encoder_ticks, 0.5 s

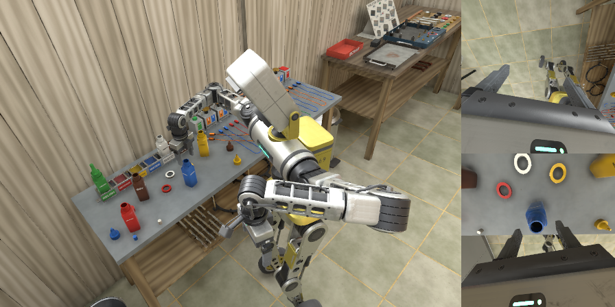R joints 68 81 -64 123 89 -95 98, 343 -342 170, 0 0 -100, -84 -54 0, 68. L joints 3 122 22 118 130 -94 35, 302 317 360, 0 0 -100, 0 -100 0, 110. Torso joints 477. Base. Camera 487 751 1095, -24 -72 -65, -92 39 -9
2818,2970,1315,3443,3059,969,3164,68,2081,3439,2299,3395,3527,980,2451,110,477,0,0,2048

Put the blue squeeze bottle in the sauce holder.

2732,2956,1264,3423,2971,1075,3177,68,2081,3438,2298,3395,3527,980,2451,110,477,0,0,2048
